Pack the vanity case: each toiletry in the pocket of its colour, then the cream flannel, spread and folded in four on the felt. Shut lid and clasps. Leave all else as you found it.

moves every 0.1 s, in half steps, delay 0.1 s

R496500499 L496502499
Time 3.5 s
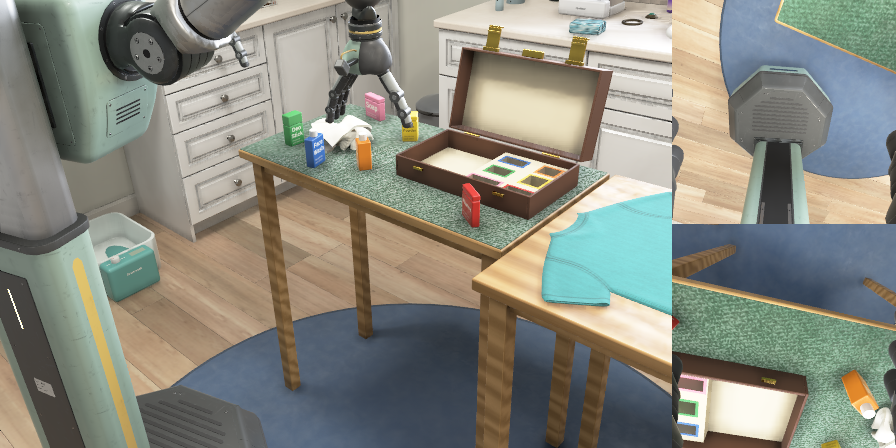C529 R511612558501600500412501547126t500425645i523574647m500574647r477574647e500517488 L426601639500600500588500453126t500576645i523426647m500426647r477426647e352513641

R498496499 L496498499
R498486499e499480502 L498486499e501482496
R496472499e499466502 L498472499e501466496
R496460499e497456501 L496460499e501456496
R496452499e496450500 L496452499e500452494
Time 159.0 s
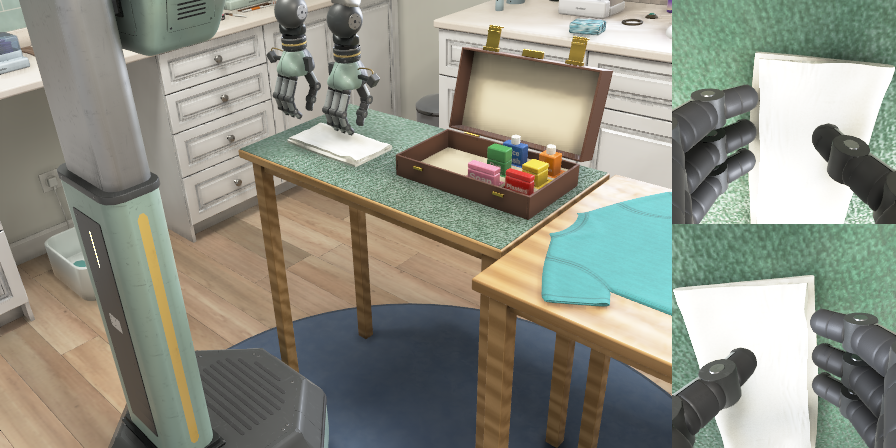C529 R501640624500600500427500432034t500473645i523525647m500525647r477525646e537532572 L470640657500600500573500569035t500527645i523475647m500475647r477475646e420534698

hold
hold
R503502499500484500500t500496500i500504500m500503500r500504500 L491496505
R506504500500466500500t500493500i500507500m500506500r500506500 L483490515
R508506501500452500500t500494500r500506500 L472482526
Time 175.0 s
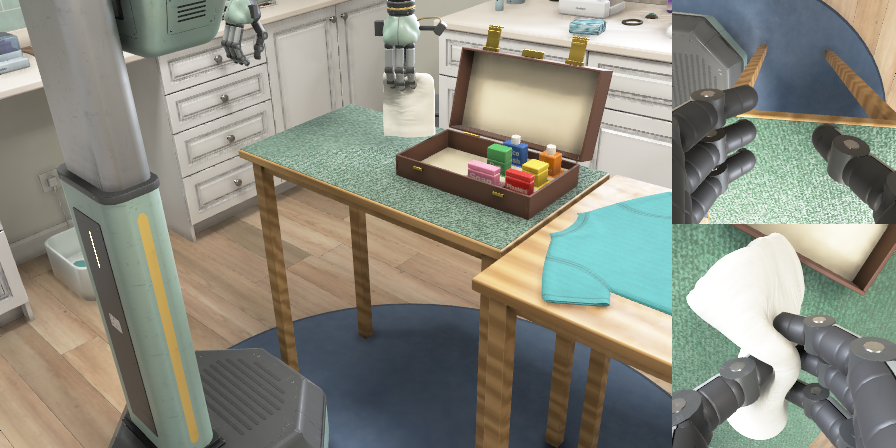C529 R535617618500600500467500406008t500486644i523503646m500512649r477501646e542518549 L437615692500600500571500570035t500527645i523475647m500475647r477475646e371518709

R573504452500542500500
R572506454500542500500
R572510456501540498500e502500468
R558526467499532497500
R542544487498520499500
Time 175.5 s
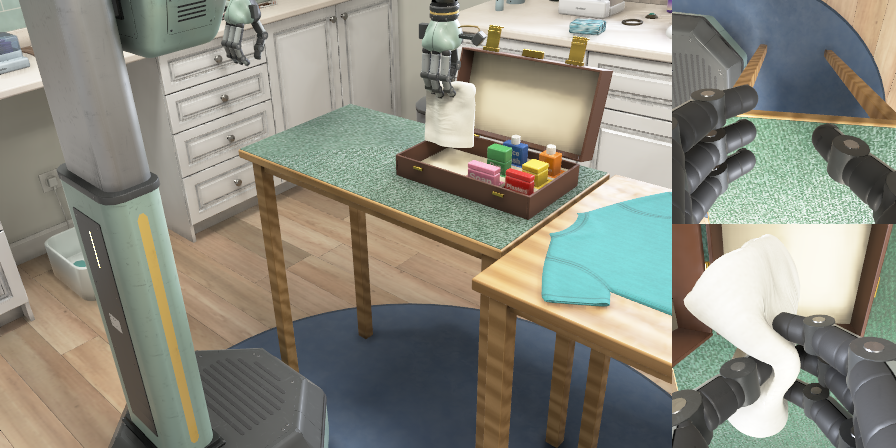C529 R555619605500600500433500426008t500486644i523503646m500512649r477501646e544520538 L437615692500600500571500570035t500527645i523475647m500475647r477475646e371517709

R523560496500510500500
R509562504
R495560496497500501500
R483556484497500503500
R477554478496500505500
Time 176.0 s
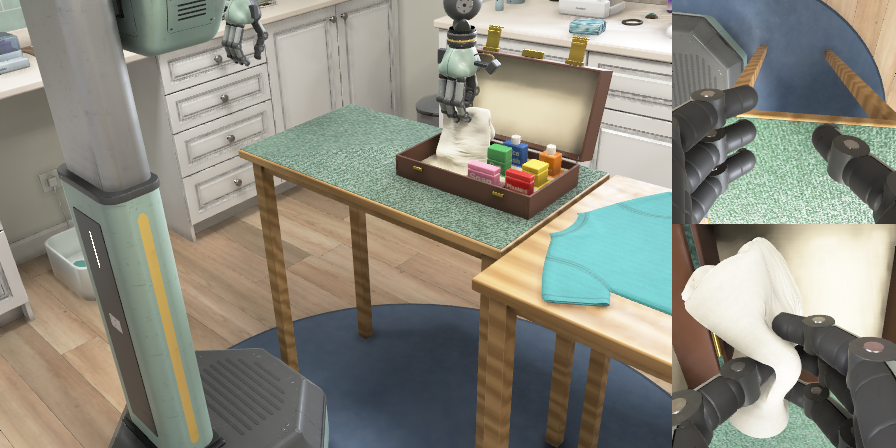C529 R559635603498600498428498430008t500487644i523503646m500512649r477501646e544529542 L437615692500600500571500570035t500527645i523475647m500475647r477475646e371517709

R475548477496500505500
R475544477496500505500
R476542475496500505500
R476540475496500505500
R477534478496500505500
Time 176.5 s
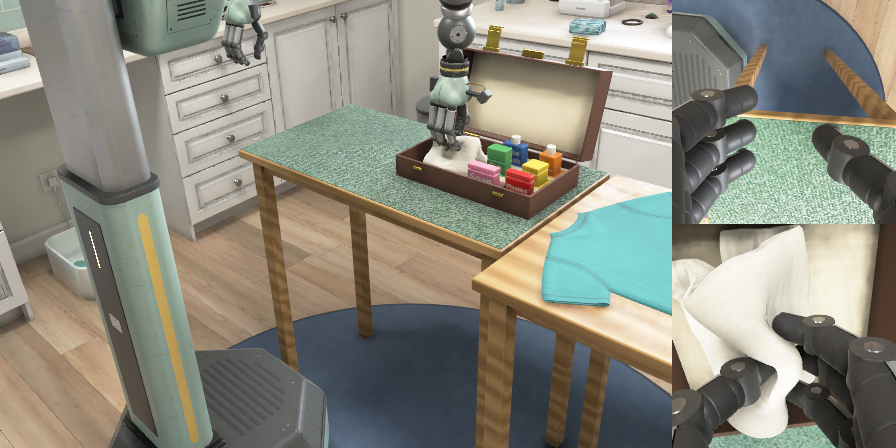C529 R553647597494600494429491430008t500487644i523503646m500512649r477501646e544535542 L437615692500600500571500570035t500527645i523475647m500475647r477475646e371517709

R477530478494500504500
R480526481496500505500
R486518488
R494510493
R498506495497500501500
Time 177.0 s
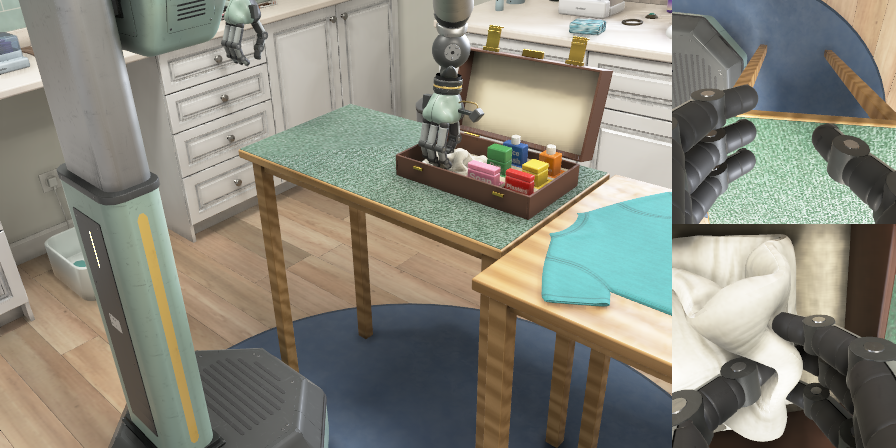C529 R548653593490599491429487431007t500487644i523503646m500512649r477502646e544538542 L437615692500600500571500570035t500527645i523475647m500475647r477475646e371517709

hold
hold
Rt500507497i500500499m500491496r500499498
R497504497t500495500i500513501m500503498r500513501
R497502497t500483501i500524501m500515498r500523500
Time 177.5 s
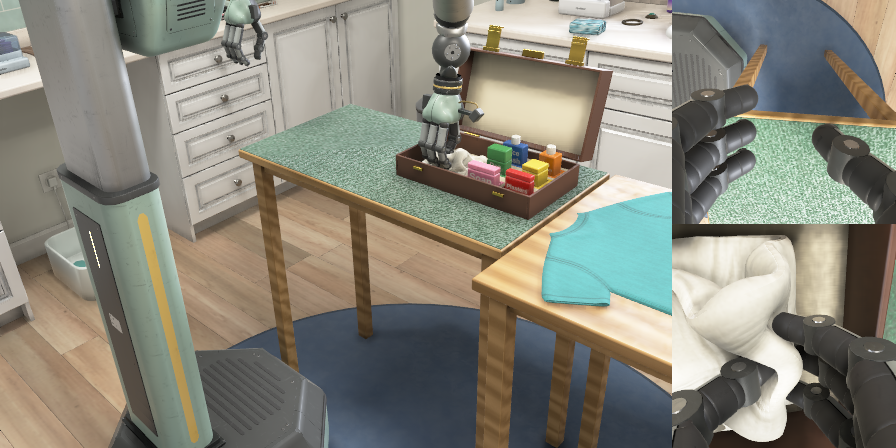C529 R548653593490599490429486431008t500487644i523504646m500513649r477503646e543538542 L437615692500600500571500570035t500527645i523475647m500475647r477475646e371517709

R499502497t500481501i500521501m500516498r500520500
R501500498t500480501i500517500m500516498r500516500
R500498500t500484500i500510500m500508499r500512500
R500490500503500499500t500487500m500503500
R500478500504500495500t500490500
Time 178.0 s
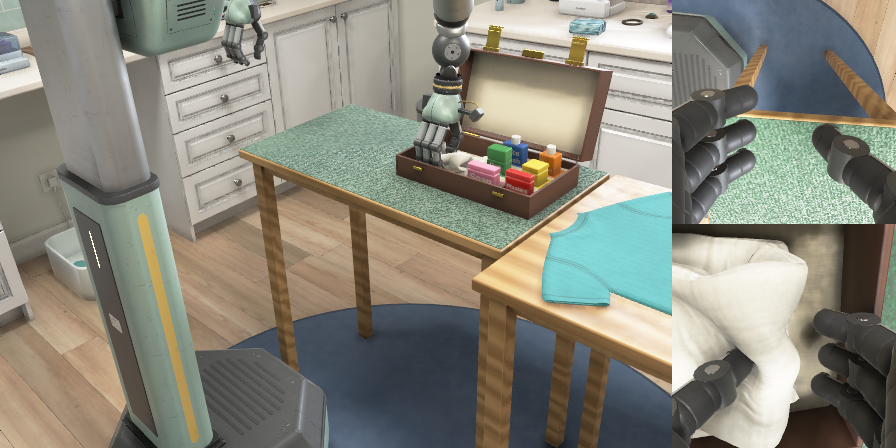C529 R548652593490599490429486431046t500467644i523529647m500531646r477527647e544538541 L437615692500600500571500570035t500527645i523475647m500475647r477475646e371517709

R500466500507500494500i500501500
R500456500507502492500t500502501
R500450500507500492500t500506501
R500450500507500492500t500507500
R500460500507500494500t500505500
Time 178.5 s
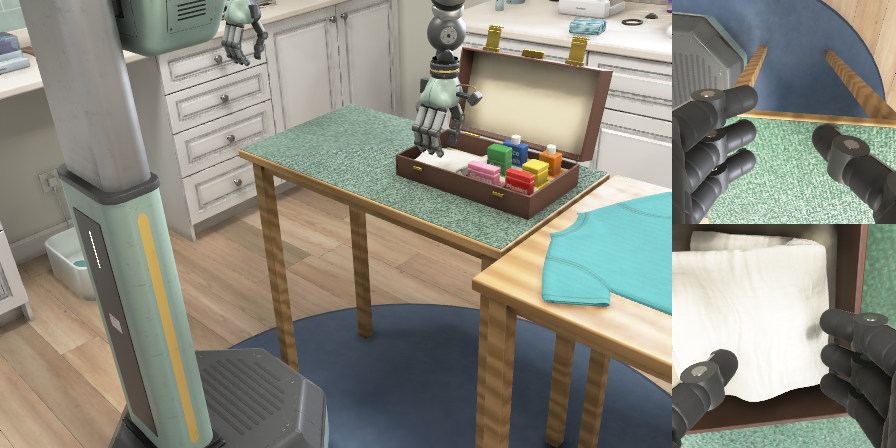C529 R549641593497600497428495430049t500464645i523530647m500531647r477531647e544531532 L437615692500600500571500570035t500527645i523475647m500475647r477475646e371517709

R500470500504500495500
R500484500503500497500
hold
hold
R501484498501500498500t500499500i500501500m500501500r500501500
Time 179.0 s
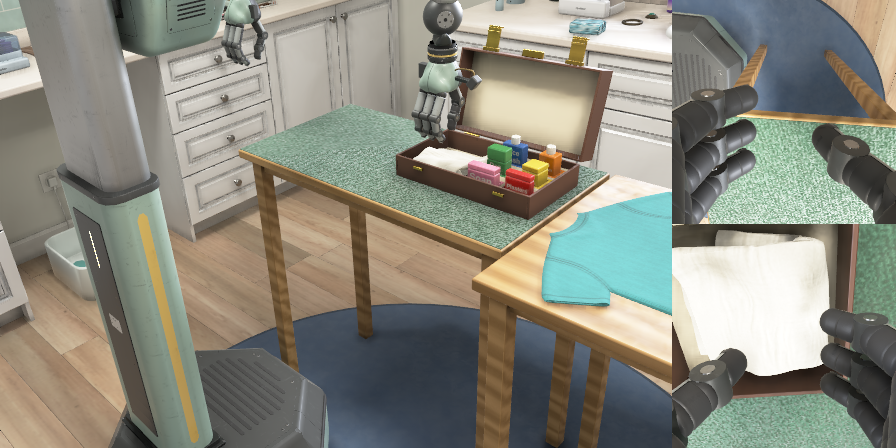C529 R549635594500600500428500430046t500467645i523530647m500531647r477531647e544529529 L437615692500600500571500570035t500527645i523475647m500475647r477475646e371517709

R506464496t500496500i500505500m500504500r500504500
R517440496504500495500t500493500i500508500m500508500r500508500
R527420496507500492500t500490500i500511500m500510500r500510500
R531408493508500490500t500488500i500512500m500512500r500512500
R536402495510500491500t500489500i500510500m500510500r500510500e490458461
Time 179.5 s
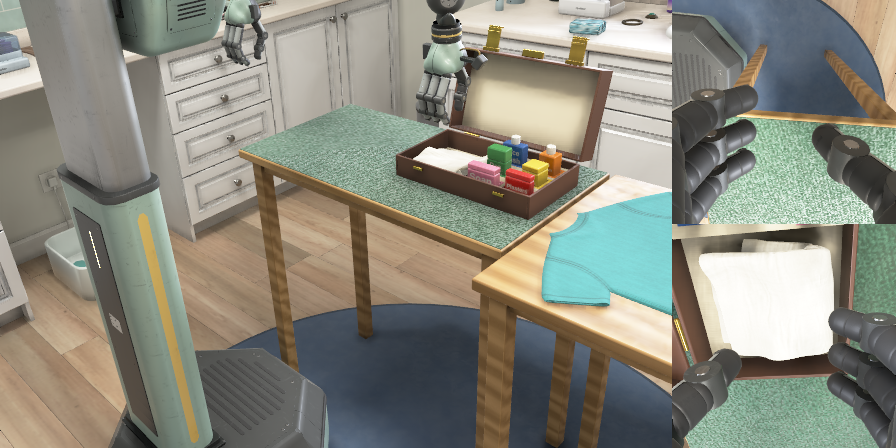C529 R554620593505600504428506431060t500461645i523539647m500539647r477539647e542523521 L437615692500600500571500570035t500527645i523475647m500475647r477475646e371517709

R541406499510500491500e489452474
R552414506508500490500e490450492
R566440522505500493500e498462521
R583464540503500497500e506476550
R588490550501500498500e510486573
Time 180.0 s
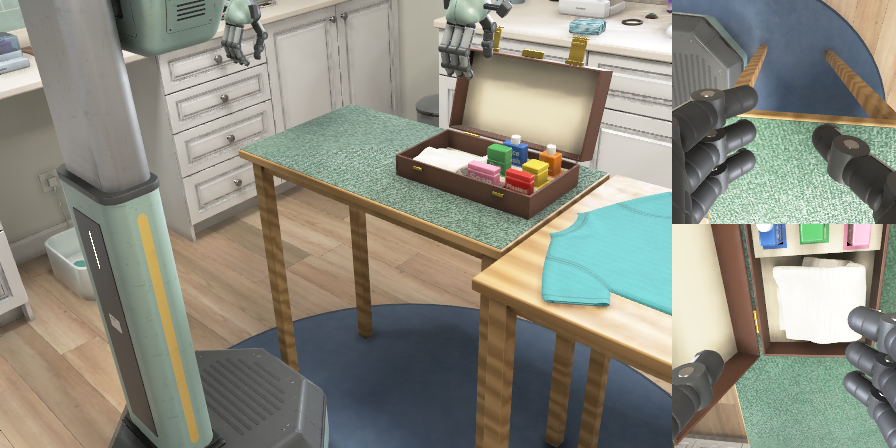C529 R569598596512599512429517431077t500452645i523547647m500547647r477547647e541513521 L437615692500600500571500570035t500527645i523475647m500475647r477475646e371517709

R588504555e509492585
R590510555e505498595
R584512553e500504601
R575524545e497520598
R556538533
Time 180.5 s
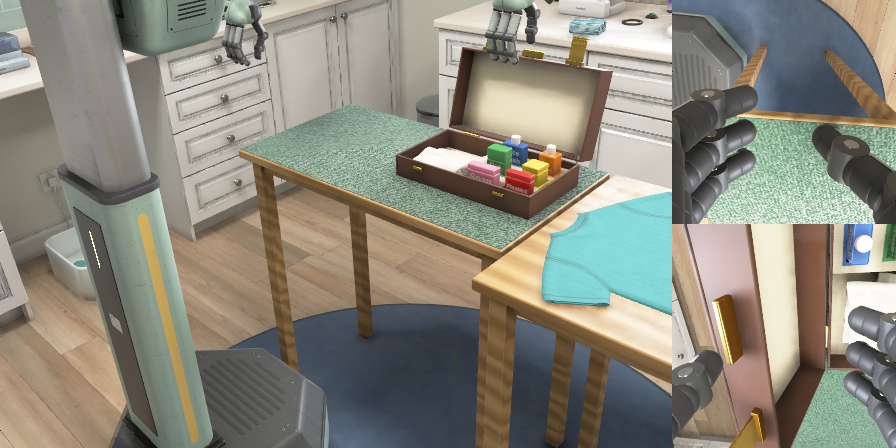C529 R595599610512599512429516431077t500452645i523547647m500547647r477547647e542514546 L437615692500600500571500570035t500527645i523475647m500475647r477475646e371517709

R524554510
R499560493
R489550485
R488538487503500499500
R491520494
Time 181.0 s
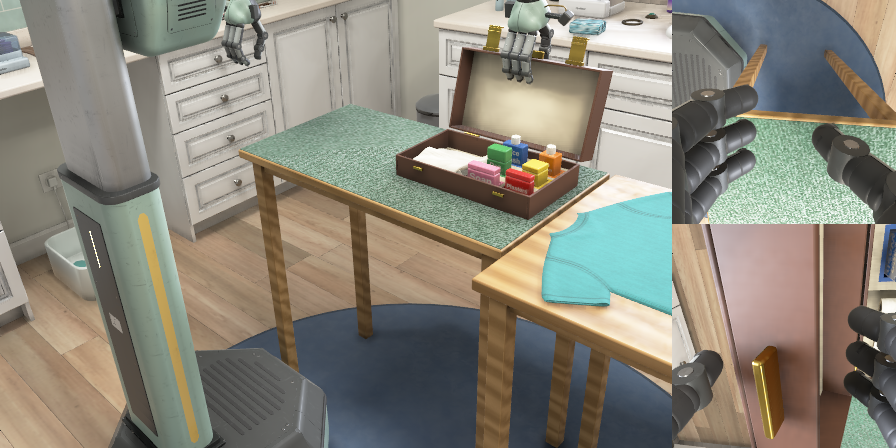C529 R599612612512599512429517431077t500452645i523547647m500547647r477547647e543522549 L437615692500600500571500570035t500527645i523475647m500475647r477475646e371517709

hold
hold
R496502499
R495500496
R486494486497500501500
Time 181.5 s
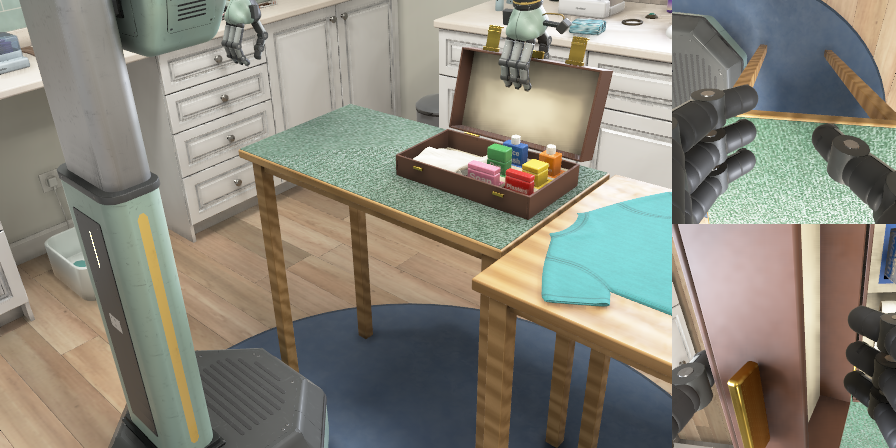C529 R598614611512598512429517431077t500452645i523547647m500547647r477547647e543522548 L437615692500600500571500570035t500527645i523475647m500475647r477475646e371517709

R474484472497500503500
R460478460496500505500
R451476450496500505500
R445478443493500506500t500502500
R442484440493500506500
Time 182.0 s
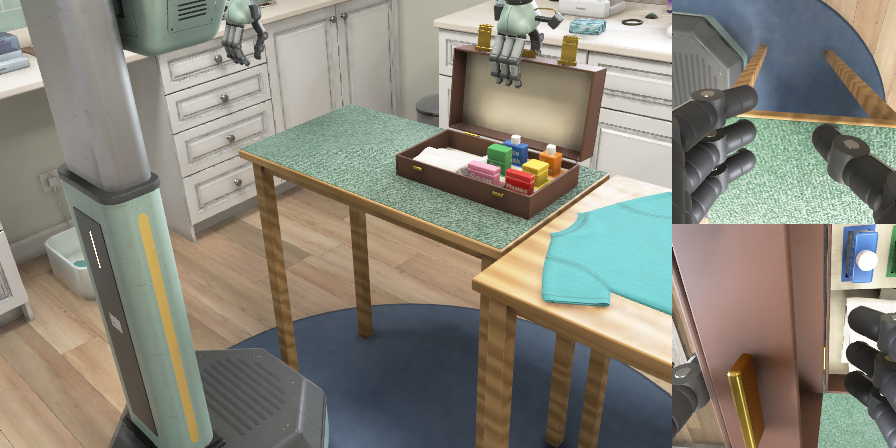C529 R589609602509599509429513431079t500450645i523547647m500547647r477547647e543518535 L437615692500600500571500570035t500527645i523475647m500475647r477475646e371517709

R438496439
R439510437t500502500
R440526439503500497500t500503500
R443538443510500491500
R446552446517500483500
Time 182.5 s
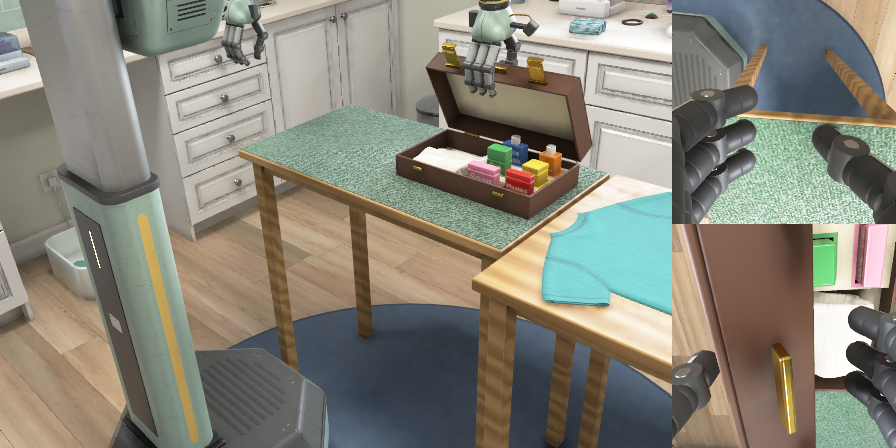C529 R573611586510599509429513431078t500451645i523547647m500547647r477547647e540522511 L437615692500600500571500570035t500527645i523475647m500475647r477475646e371517709

R450558452525500476500t500501500
R455560461530498473500t500499500
R460560467533498472500
R467560474531500471500
R472558478528500474500
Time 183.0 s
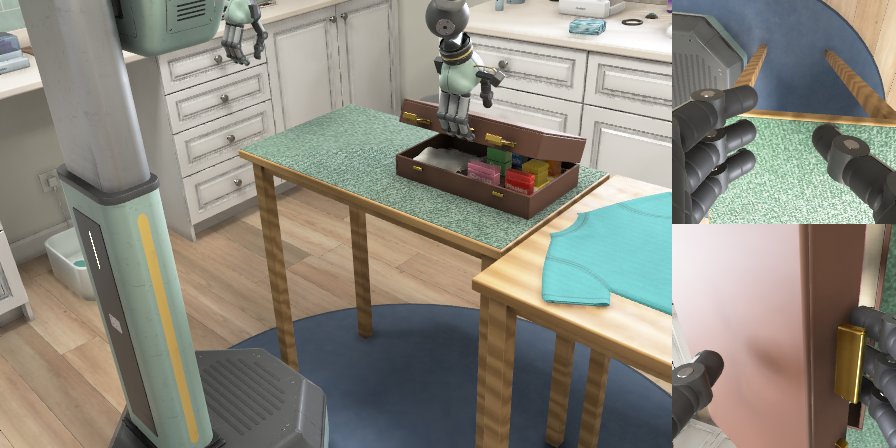C529 R561627575533589532436546438078t500452645i523548647m500548647r477547647e524533483 L437615692500600500571500570035t500527645i523475647m500475647r477475646e371517709

R478550485526500478500
R484546487523500479500
R487542488521500480500
R489540489518500481500
R490534492517500483500
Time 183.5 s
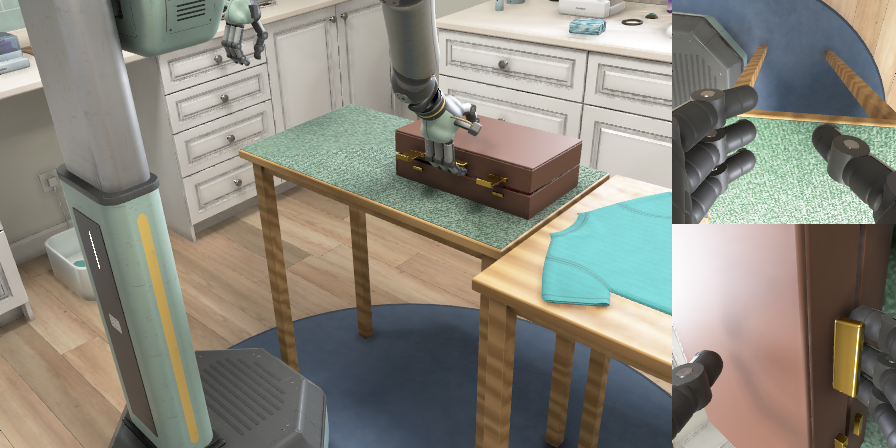C529 R556639571550572548448569450078t500452645i523547647m500547647r477547647e522536480 L437615692500600500571500570035t500527645i523475647m500475647r477475646e371517709

R492526493514500486500e509520516
R495516496
hold
R497500501
hold
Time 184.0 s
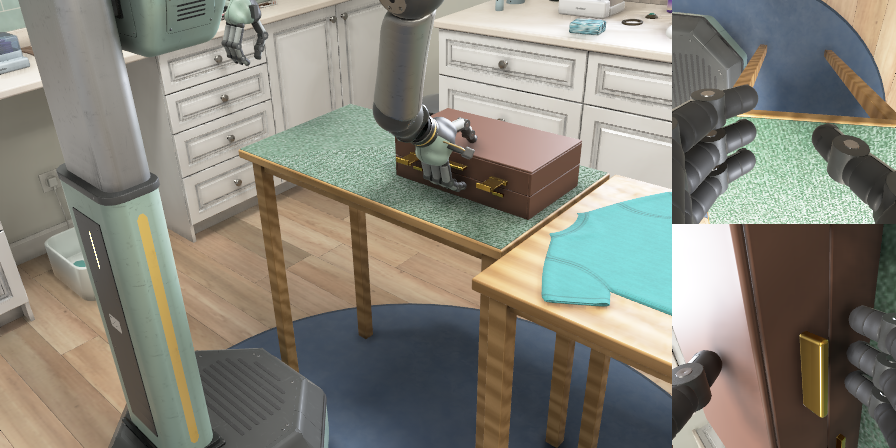C529 R555644569555565553454576455079t500451645i523547647m500547647r477547647e523540482 L437615692500600500571500570035t500527645i523475647m500475647r477475646e371517709

hold
hold
R497502501
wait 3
R485498490506500496500
R475492477510500491500
R477480467509502488500
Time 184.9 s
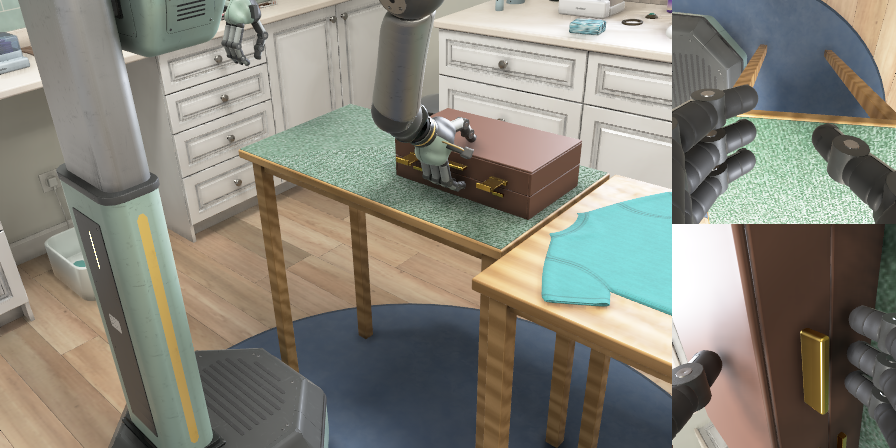C529 R553643568556562555455578457079t500451645i523547647m500547647r477547647e523541482 L437615692500600500571500570035t500527645i523475647m500475647r477475646e371517709

R486466464508502490500
R504448469
R526440472e448440441
R544456461499498502500e452442453 Le503494499
R552482450e460458467
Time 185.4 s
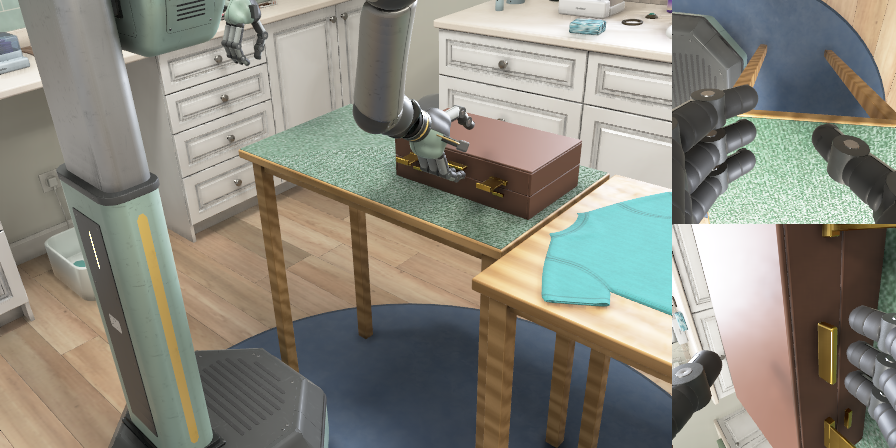C529 R555631560559557557459582461079t500451645i523547647m500547647r477547647e513530471 L437615692500600500571500570035t500527645i523475647m500475647r477475646e372517709

R555502444
R551512447
R532530463
R513544484
R503548497
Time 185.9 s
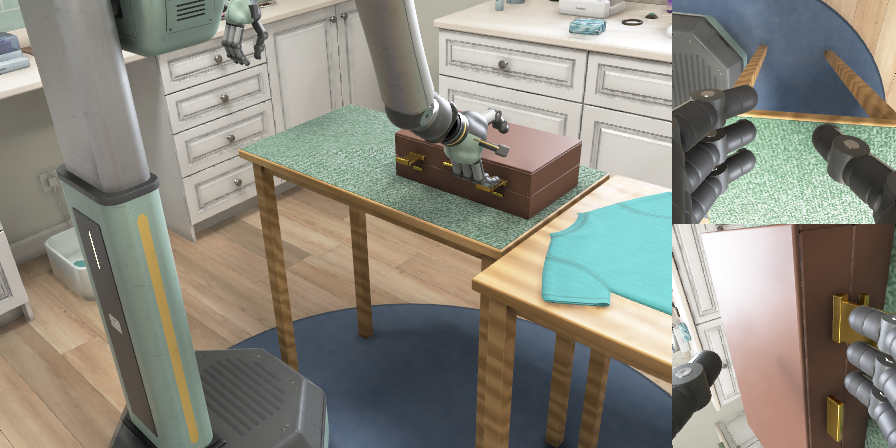C529 R567634547558558557459582460078t500451645i523547647m500547647r477547647e513530470 L437615692500600500571500570035t500527645i523475647m500475647r477475646e372517709

R504542506
R507534509
R510528513
R507524509
R502520505
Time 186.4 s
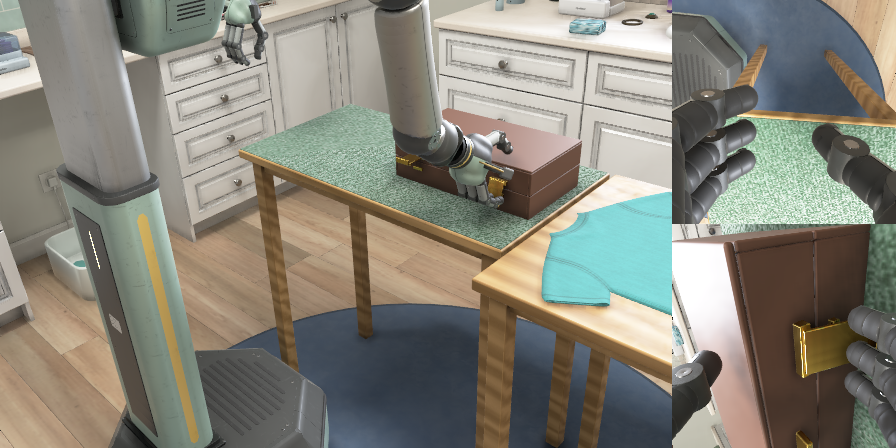C529 R570643549558557558459582460078t500451645i523547647m500547647r477547647e519537476 L437615692500600500571500570035t500527645i523475647m500475647r477475646e371517709

R501518503501502496500
R501518503505502493500
R504520506512500487500i500503500m500503500
R508522507517500485500t500503500i500505500
R508518507513500488500m500507501
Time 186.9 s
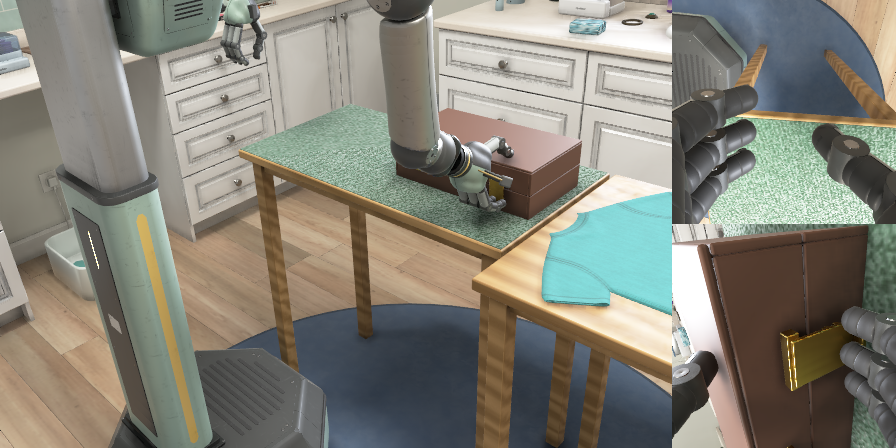C529 R570646549563550559464586465075t500449645i523541646m500541646r477547647e522543481 L436615692500600500571500570035t500527645i523475647m500475647r477475646e372517709

Rt500504501i500510501m500509501
Ri500512501m500512501
Rt500505501i500514501m500513501
R506512507503498499500i500515501m500515501
R499500502498496506500t500505500i500516500m500516501
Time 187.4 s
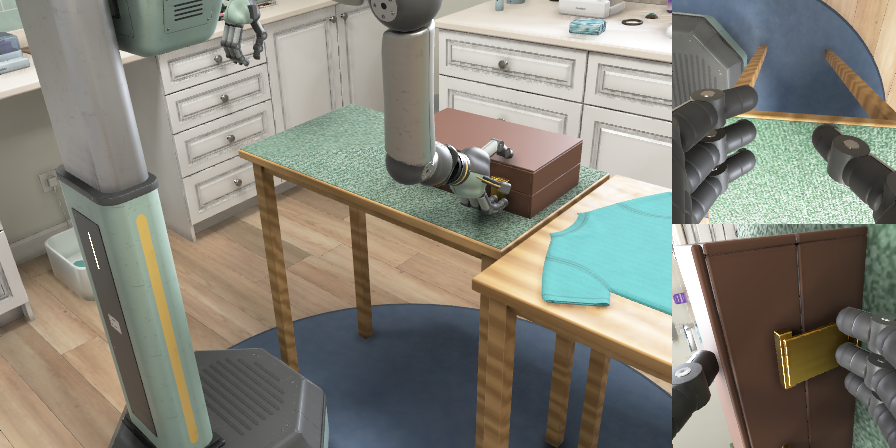C529 R570646550564547561467588467073t500450645i523541646m500541646r477547647e522544482 L436615692500600500571500570035t500527645i523475647m500475647r477475646e372517709

R490486498491496512500i500517500m500516501
R468472509491496512500i500514499m500514500
R448458527493496508500t500499500
R439454544t500498500i500496500m500496500
R435460554t500497500i500491500m500491500
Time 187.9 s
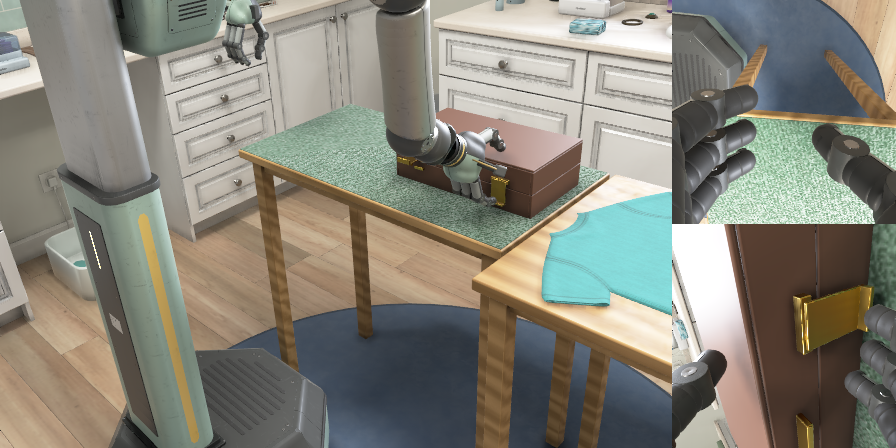C529 R564639554558556559460583460086t500454645i523557646m500557647r477547647e517534474 L437615692500600500571500570035t500527645i523475647m500475647r477475646e371517709

R436466556499500502500
R439466560i500494500m500495499
R438472559
R436482558
R432492561500500500500
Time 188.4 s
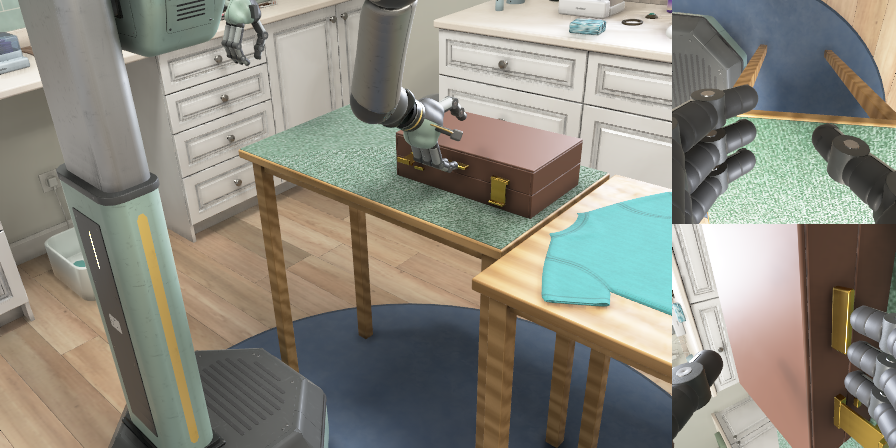C529 R547630570558557558460582459078t500451645i523548646m500547646r477547647e519537477 L437615692500600500571500570035t500527645i523475647m500475647r477475646e372517709

R436504558
R448522544
R465538527
R483546515
R497548507
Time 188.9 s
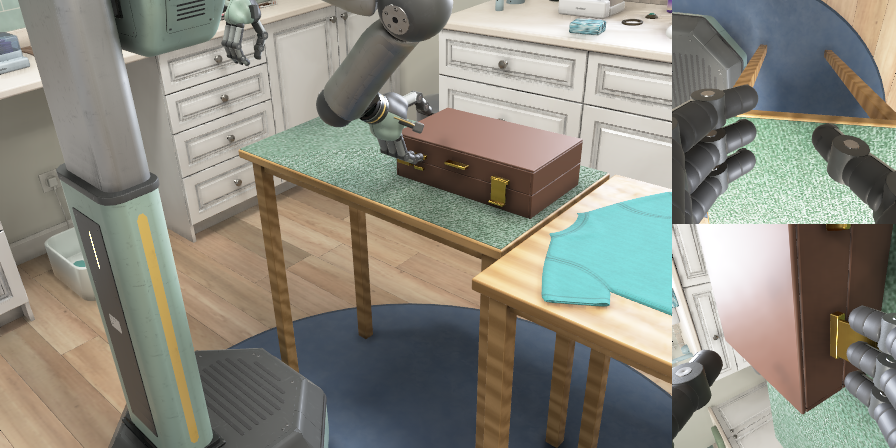C529 R534635583557558558459582459078t500451645i523547646m500547646r477547647e526553489 L437615692500600500571500570035t500527645i523475647m500475647r477475646e371517709

R505542509
R511534511m500500501
R509528510
R506522507
R503520503501500498500e506506513
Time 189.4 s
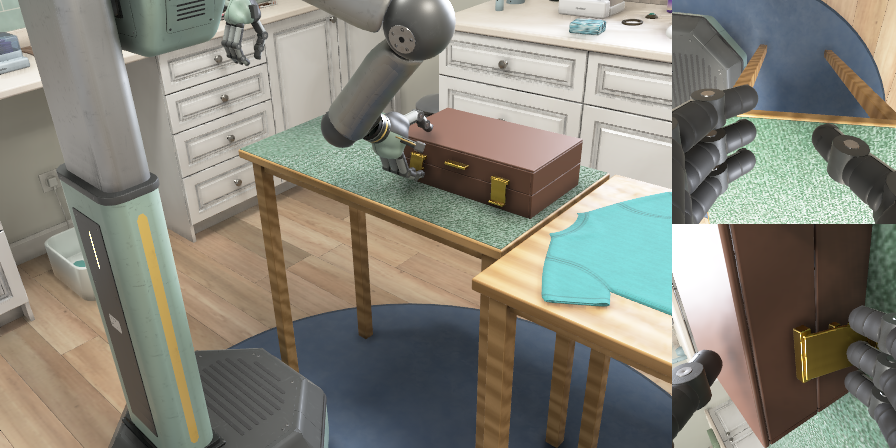C529 R536644585558557558460582459079t500451645i523547646m500547647r477547647e527558494 L437615692500600500571500570035t500527645i523475647m500475647r477475646e371517709

R501518503504500495500e504514517
R504518506513500488500m500502500
R508518507517500483500t500503500m500504500
R506516507513500488500m500506500
Rt500504500i500505501m500509501
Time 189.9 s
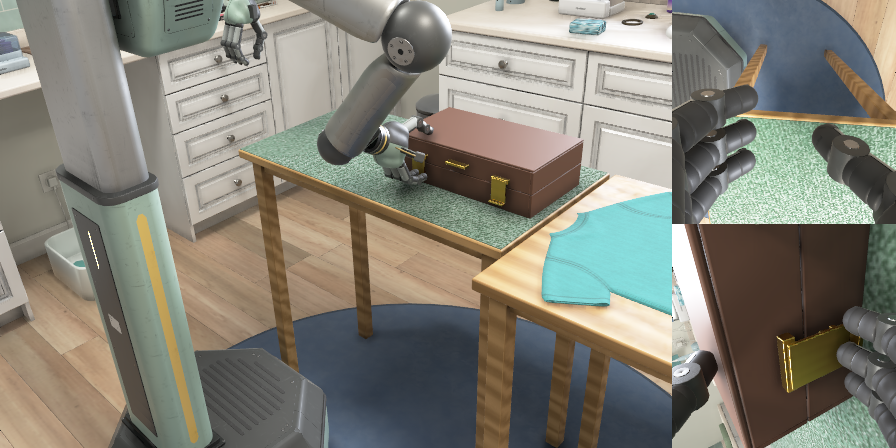C529 R536646586562547563467588466073t500449645i523543646m500540646r477547647e526565499 L436615692500600500571500570035t500527645i523475647m500475647r477475646e372517709

Rt500505500m500512501
Ri500508501m500514501
Rt500505500m500515501
R506510502501500498500t500506500i500509500m500516501
R499500497497500501500t500502500i500513500m500521500r500503500
R494488489493500508500t500497500i500518499m500526499r500507500
